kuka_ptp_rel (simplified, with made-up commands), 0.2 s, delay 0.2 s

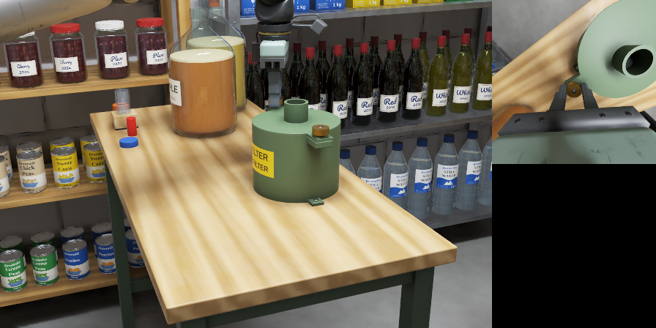R joints -8 71 41 40 -40 78 -119, 712 257 149, 0 0 -100, -45 -89 0, 29. Torso joints 490. Camera 271 -858 462, 30 89 -35, 94 -33 -2

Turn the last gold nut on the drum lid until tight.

PTP_REL {A1 -0.99, A2 -0.71, A3 -3.72, A4 0.04, A5 3.64, A6 -0.74, A7 23.31}
GRIP(18.0)
